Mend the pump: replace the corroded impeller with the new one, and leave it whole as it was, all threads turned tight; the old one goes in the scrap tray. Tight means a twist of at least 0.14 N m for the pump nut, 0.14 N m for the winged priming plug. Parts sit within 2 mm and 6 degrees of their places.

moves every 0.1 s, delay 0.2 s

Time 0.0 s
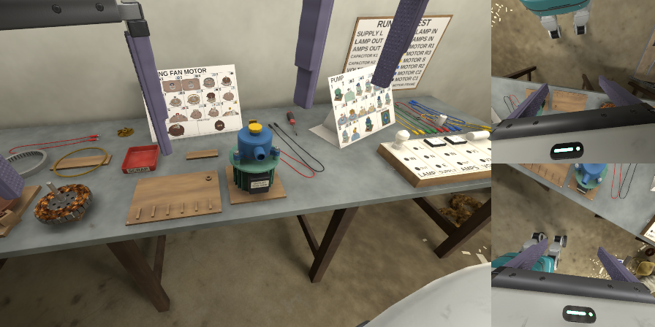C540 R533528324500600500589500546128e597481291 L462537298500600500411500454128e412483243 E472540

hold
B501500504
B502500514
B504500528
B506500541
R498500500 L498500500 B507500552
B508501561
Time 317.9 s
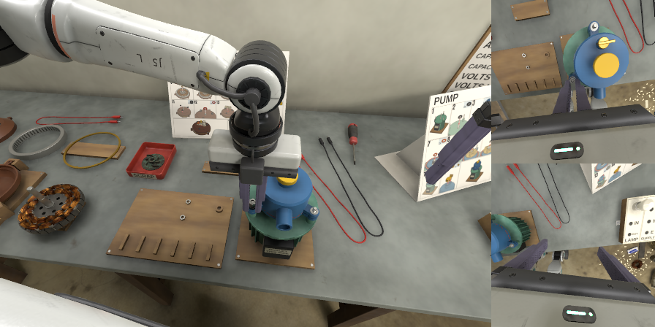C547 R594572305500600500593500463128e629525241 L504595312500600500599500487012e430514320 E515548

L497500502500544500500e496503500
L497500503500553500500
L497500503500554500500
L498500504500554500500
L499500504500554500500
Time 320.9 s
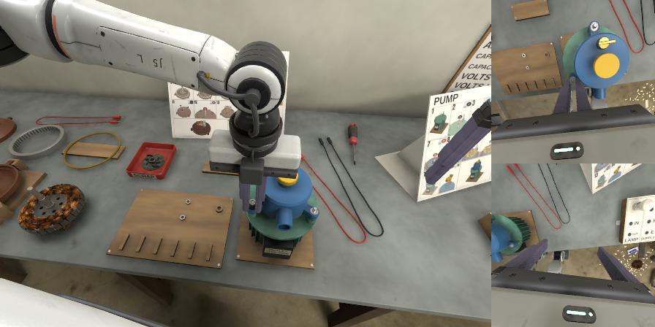C547 R594572305500600500593500463128e629525241 L504596312500600500599500487012e430514320 E515548

L497500502500544500500
L497500502500553500500
L497500503500554500500e495504500
L498500504500554500500
L498500504500554500500
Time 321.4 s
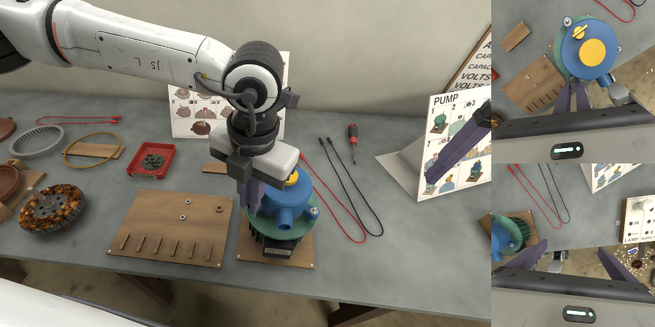C547 R594572305500600500593500463128e629525241 L502595313500600500570500429012e429517320 E515548

L499500504500554499500
L500500504500555500500
L501500504500555500500e501503501
L502500504500550500500
L501500502500531500500
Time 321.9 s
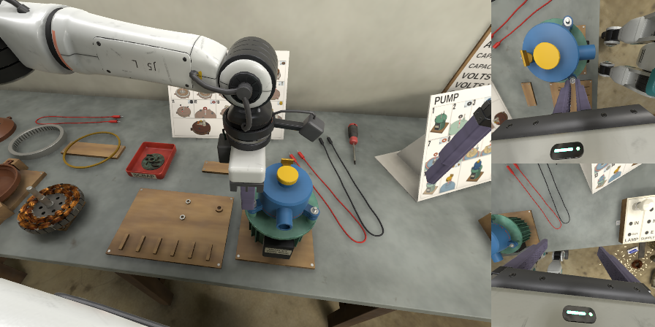C547 R594572305500600500593500463128e629524241 L502595315500600500464500407012e427520321 E515548

L501500500500511500500
hold
hold
L500500500500500500510
L500500500500500500506
hold
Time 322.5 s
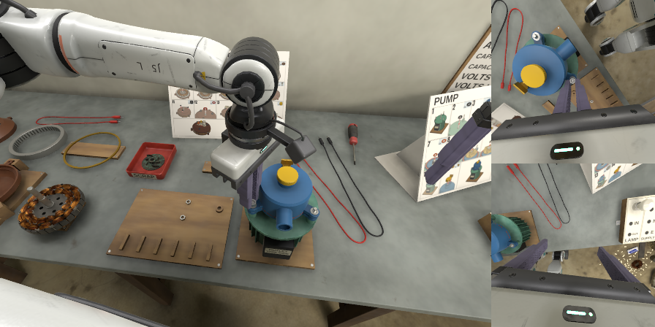C547 R594572304500600500593500463128e629525241 L502596316500600500439500421012e428521321 E515548

hold
hold
hold
L500500499500487500500
L499500497500465500500
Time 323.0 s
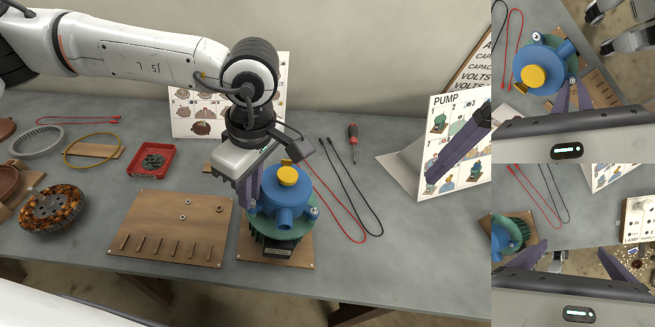C547 R594572305500600500593500463128e629525241 L502596316500600500439500421018e428521321 E515548

L498500496500451500500
L499500496500446500500e499491498
L500500496500445500500
L501500496500446500500
L502499497500446499500
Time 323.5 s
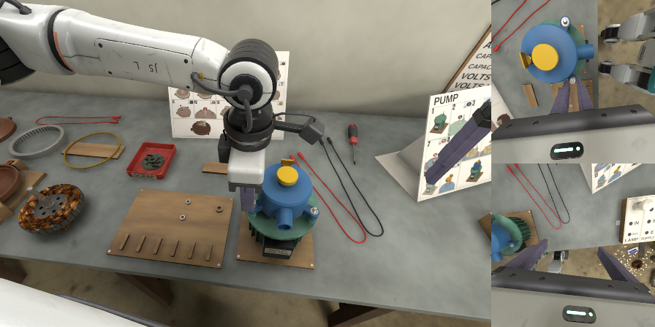C547 R594572304500600500593500463128e629524241 L502595314500600500512500401018e428518320 E515548

L503500497500445500500
L503500497500445500500
L504500498500446500500e505491499
L503500498500459500482e503492499
L501500499500480500500
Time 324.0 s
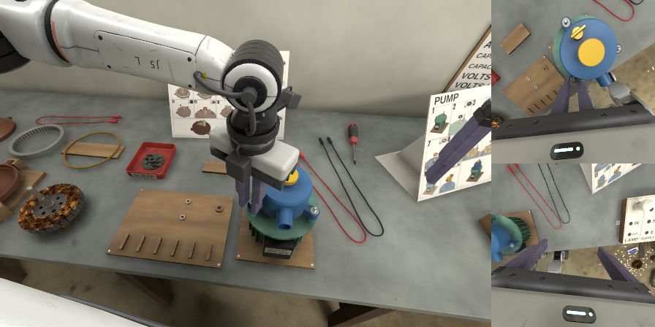C547 R594572305500600500593500463128e629524241 L503595312500600500592500461018e430515320 E515548

hold
hold
L499500501500513500500
L497500502500535500500
L497500502500550500500
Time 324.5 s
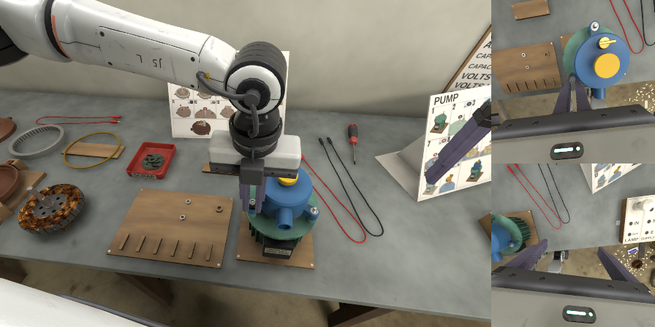C547 R594572305500600500593500463128e629524241 L504596312500600500599500485012e430514320 E515548

L497500503500554500500e495506501
L498500504500554500500
L498500504500554500500
L499500504500554500500
L500500504500555500500e498502500
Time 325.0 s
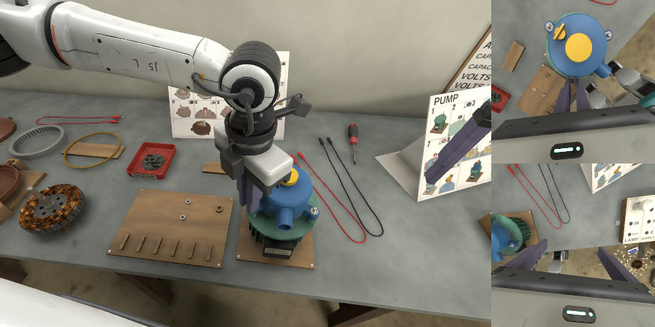C547 R594572305500600500593500463128e629525241 L502596313500600500536500407012e428519320 E515548

L501500504500555500500
L502500504500554500500
L502500503500542499510
L501500501500520499506
hold
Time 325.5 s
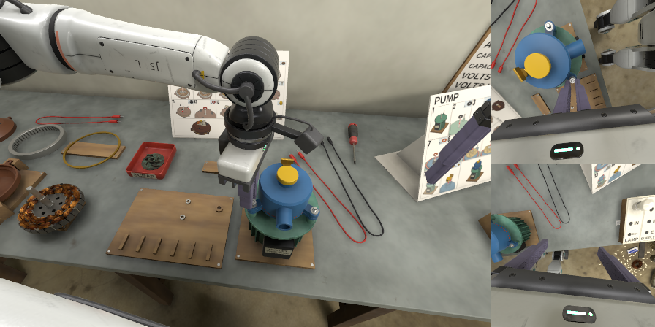C547 R594572304500600500593500463128e629524241 L502595316500600500448500415012e427521321 E515548

hold
hold
L500500500
L500500499500487500500
L499500497500465500500
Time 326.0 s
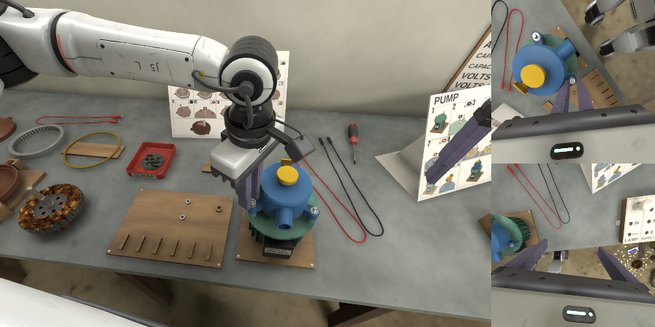C547 R594572305500600500593500463128e629524241 L502595316500600500439500420018e427521321 E515548

L499500496500451500500e500493499
L499500496500446500500e501490498
L500500496500445500500
L501500496500446500500
L502499497500446500500
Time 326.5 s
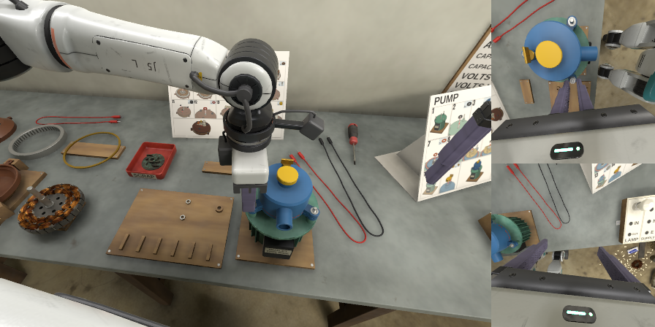C547 R594572304500600500593500463128e629524241 L502595313500600500532500405018e427518320 E515548

L502500497500446500500
L503500497500446500500
L504500498500445500500e505491499
L503500499500458499482
L501500500500480500500
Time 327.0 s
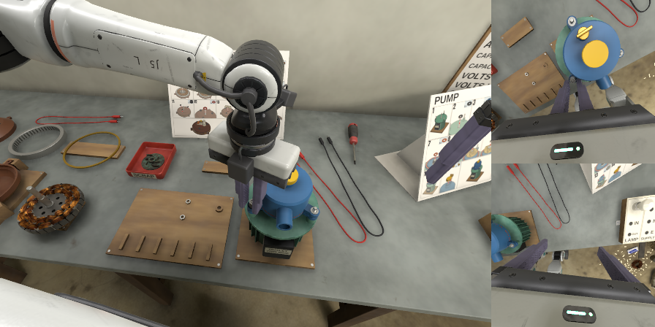C547 R594572305500600500593500463128e629524241 L503595312500600500596500471018e430515320 E515548

hold
hold
L500500500
hold
L499500500500513500500
L497500501500535500500
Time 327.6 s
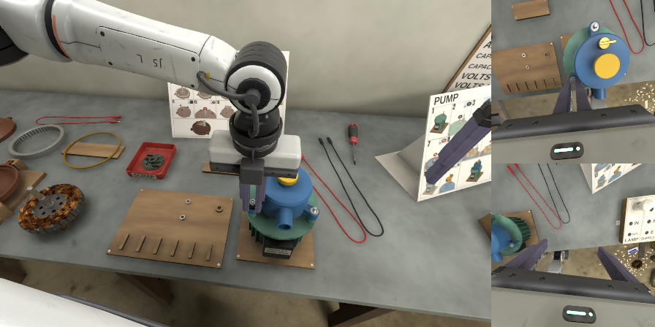C547 R594572305500600500593500463128e629524241 L504596312500600500599500488012e430514320 E515548

L496500502500550500500
L497500503500554500500
L497500503500554500500e496503500
L498500504500554500500
L499500504500554500500
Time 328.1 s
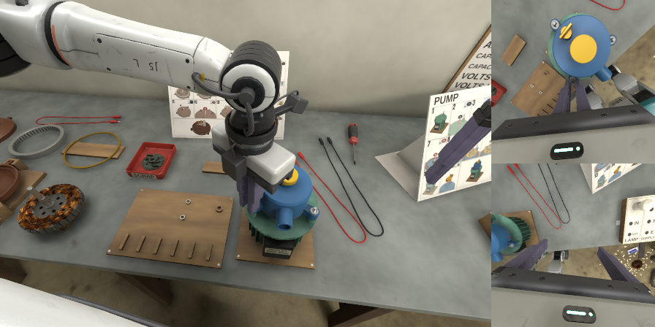C547 R594572304500600500593500463128e629524241 L502596313500600500545500411012e428517320 E515548

L500500504500554500500
L501500504500554500500
L501500504500555500500
L502500503500542500510e501500500
L501500501500520500506
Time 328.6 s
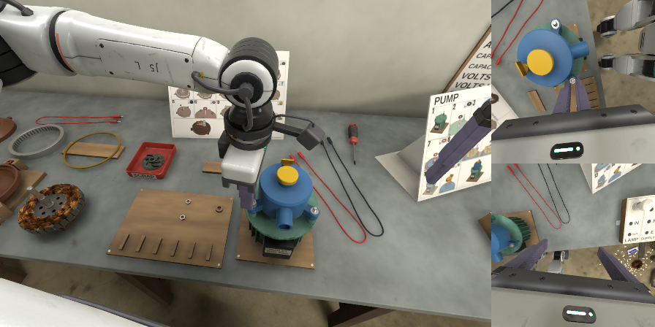C547 R594572304500600500593500463128e629524241 L502596315500600500454500411012e427521321 E515548

hold
hold
hold
hold
hold
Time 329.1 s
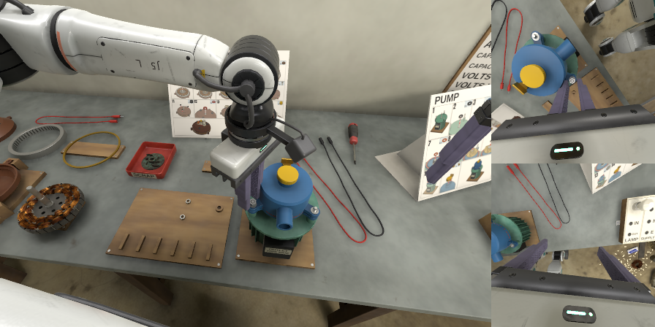C547 R594572305500600500593500463128e629524241 L502595316500600500439500421018e428520321 E515548

hold
L499500499500487500500
L499500498500465500500
L499500496500451500500
L499500495500446500500
L500500496500445500500
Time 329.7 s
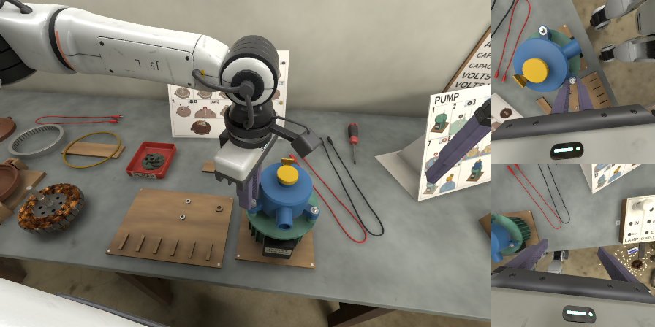C547 R594572305500600500593500463128e629524241 L502595315500600500480500402018e427519320 E515548

L501500497500446500500
L502500497500446500500e503491499
L503500497500446500500
L503500497500446500500
L503500498500445500500
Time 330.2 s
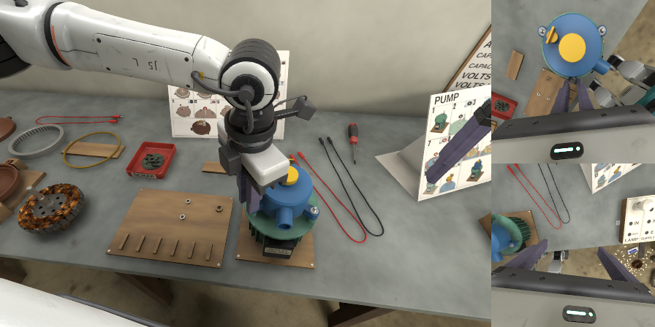C547 R594572305500600500593500463128e629524241 L503596313500600500568500427018e429516320 E515548

L503500498500458500482
L502500499500480500500
hold
hold
hold
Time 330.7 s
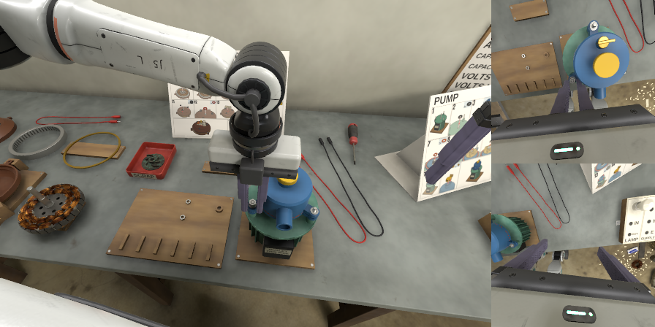C547 R594572305500600500593500463128e629524241 L504596312500600500599500488016e430515320 E515548

hold
L499500501500513500500
L497500501500535500500e496502500
L497500502500549500500
L497500503500554500500
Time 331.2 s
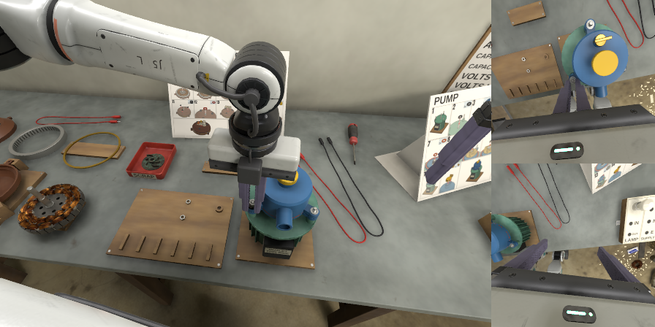C547 R594572305500600500593500463128e629524241 L503596312500600500593500463012e429515320 E515548

L497500503500555500500
L498500504500554500500e497503500
L499500504500554500500
L500500504500554500500
L501500504500554499500
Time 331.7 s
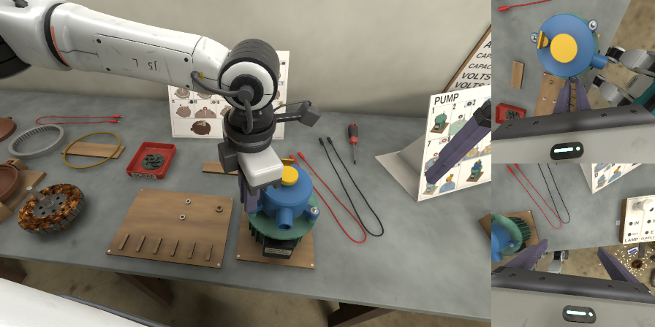C547 R594572304500600500593500463128e629524241 L502595314500600500515500401012e428518320 E515548

L502500504500555499500
L502500503500542500500
L501500501500520500500
hold
hold
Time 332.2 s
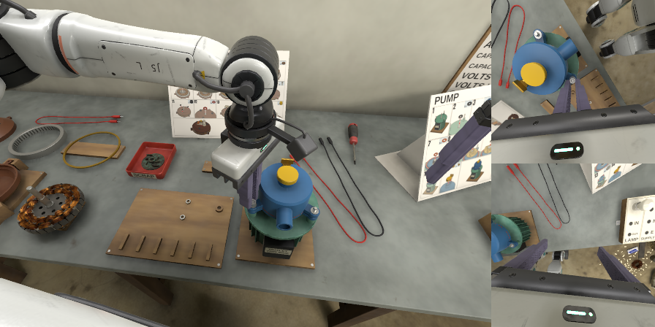C547 R594572305500600500593500463128e629524241 L502595316500600500439500421012e427522321 E515548

L500500500500500500510
L500500500500500500506
hold
hold
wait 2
L500500499500496500500
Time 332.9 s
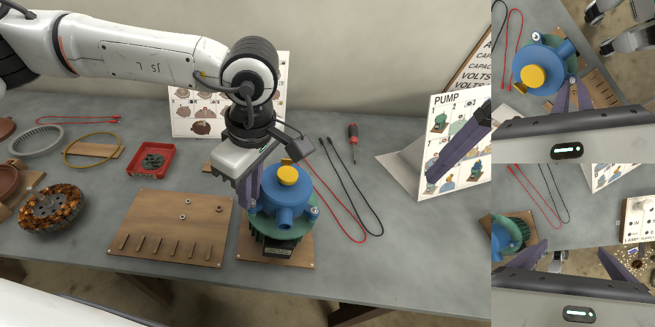C547 R594572305500600500593500463128e629524241 L502595316500600500439500421018e427522321 E515548

L499500498500476500500e500494499
L499500497500456500500
L499500496500448500500
L500500496500446500500
L501500496500445500500
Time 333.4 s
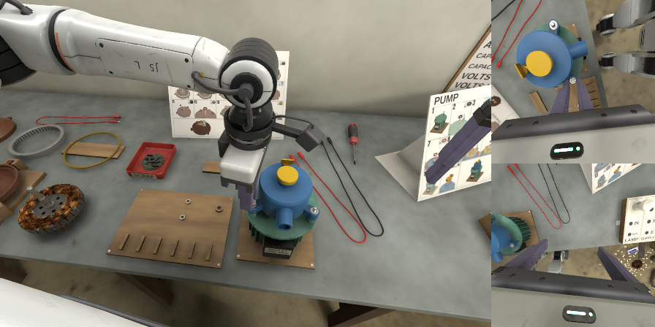C547 R594572305500600500593500463128e629524241 L502596314500600500491500400018e427520321 E515548

L501500496500445500500e502492499
L502500496500446500500e503491499
L503500497500446500500e504492499
L503500498500446500500
L504500499500449499482
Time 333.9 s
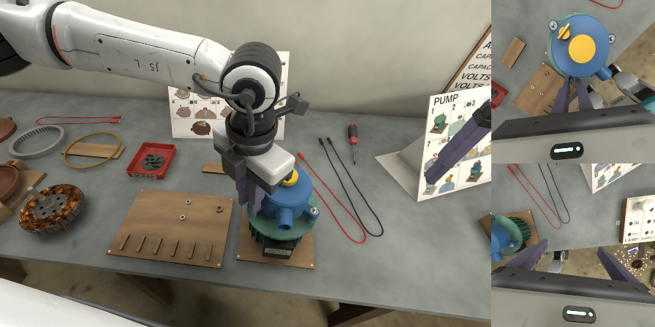C547 R594572305500600500593500463128e629525241 L503596312500600500587500451018e429516320 E515548

L503500499500469500500
L501500499500490500500
L500500500
L499500500500500500500
hold
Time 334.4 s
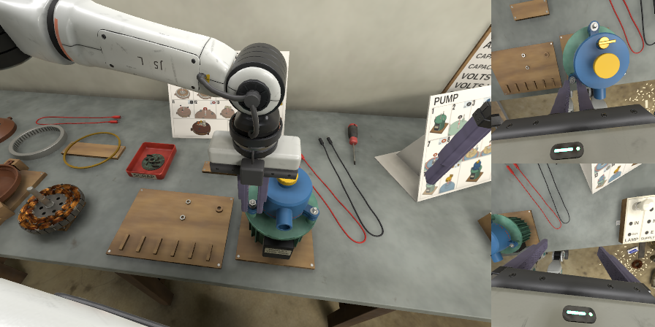C547 R594572305500600500593500463128e629525241 L504596312500600500599500487018e430515320 E515548

L500500500
hold
L500500500500504500500
L498500501500523500500
L497500502500544500500
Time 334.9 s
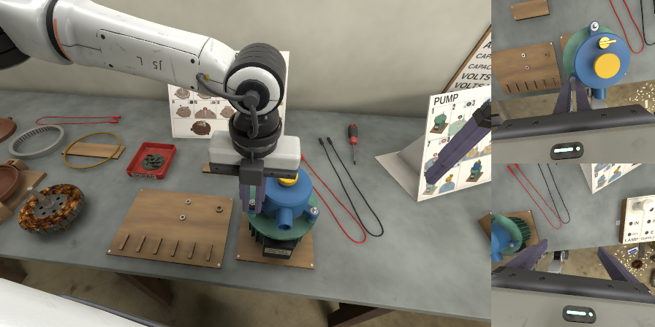C547 R594572305500600500593500463128e629525241 L504596312500600500598500480012e430515320 E515548

L497500502500553500500e496504500
L497500503500554500500
L498500504500554500500
L499500504500554500500
L499500504500554500500
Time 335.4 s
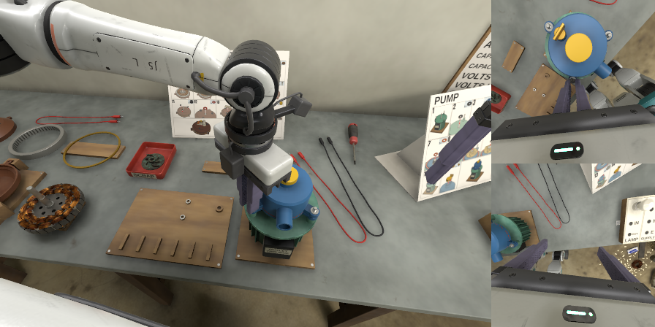C547 R594572304500600500593500463128e629524241 L502596313500600500535500406012e428518320 E515548

L500500504500554500500e499504501
L501500504500554500500e500503501
L502500503500551500510e500504501
L502500502500532500506
hold
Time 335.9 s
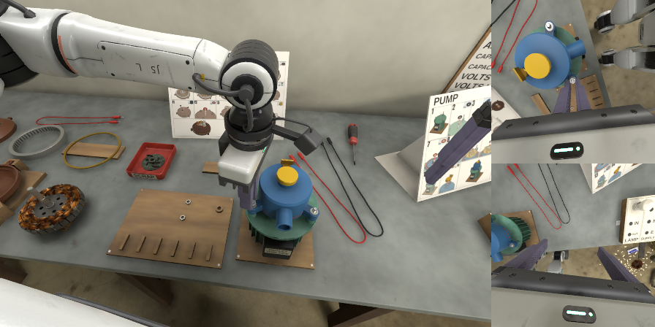C547 R594572304500600500593500463128e629524241 L502596316500600500443500418013e428521321 E515548

L500500500
hold
hold
L500500500500496500500
L499500498500477500500
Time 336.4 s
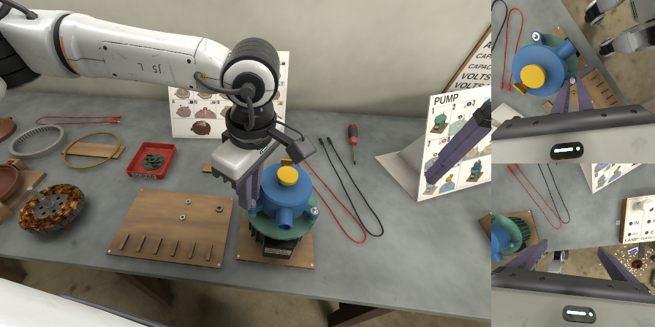C547 R594572305500600500593500463128e629524241 L502596316500600500440500420018e428522321 E515548

L498500497500456500500
L499500496500447500500e499494499
L500500496500446500500e500493499
L501500496500446500500e501493499
L501500496500446500500e502494499
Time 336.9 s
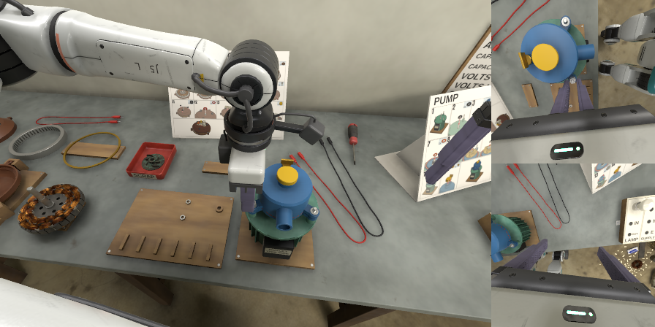C547 R594572305500600500593500463128e629525241 L502596314500600500512500401018e428520321 E515548

L502500496500446500500e503493499
L503500497500445500500e503492499
L503500498500445500500
L504500498500450500482
L503500499500469500500
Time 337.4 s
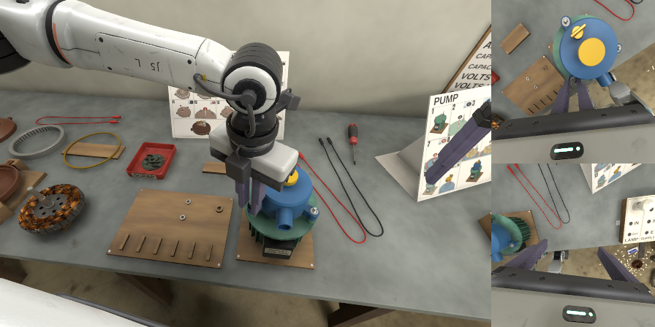C547 R594572305500600500593500463128e629525241 L503596312500600500592500461018e429516320 E515548

hold
hold
L500500500500504500500
L498500501500523500500
L497500502500544500500
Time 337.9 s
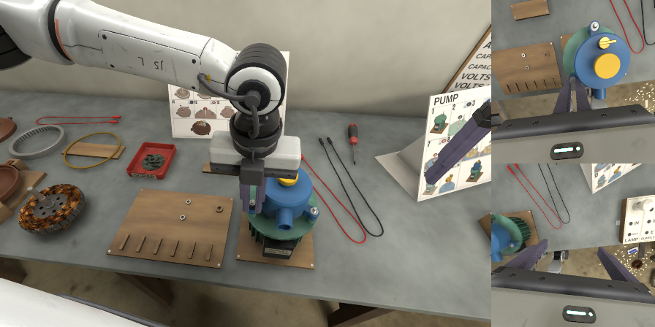C547 R594572305500600500593500463128e629525241 L504596312500600500598500480012e430515320 E515548

L496500502500553500500e495504500
L497500503500554500500
L498500504500554500500
L498500504500554500500
L499500504500554499500
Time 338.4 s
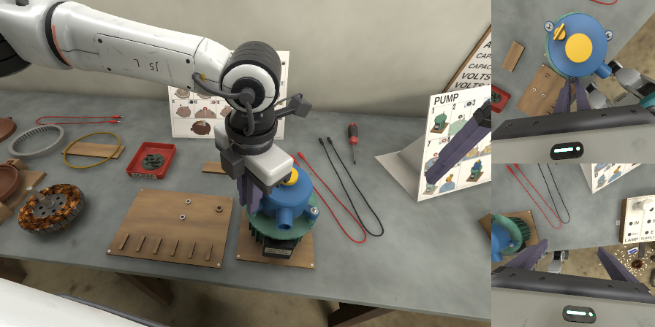C547 R594572304500600500593500463128e629524241 L502596313500600500545500411012e428518320 E515548

L500500504500555499500e498503500
L501500504500555500500
L502500504501550500510
L501500502501531500506
L501500500500511500500
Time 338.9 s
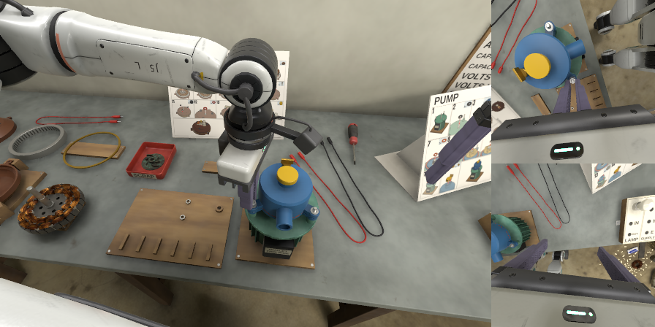C547 R594572305500600500593500463128e629524241 L502596315500600500447500415012e427521321 E515548

L500500500
hold
hold
hold
hold
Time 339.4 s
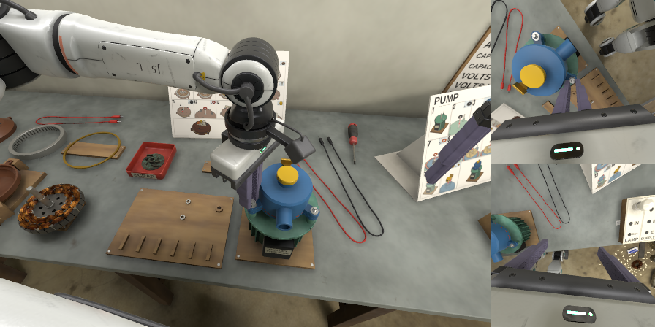C547 R594572305500600500593500463128e629524241 L502596316500600500439500421018e427522321 E515548

L500500500500496500500
L499500498500477500500
L499500496500456500500
L499500496500447500500e500494499
L500500496500446500500e501493499
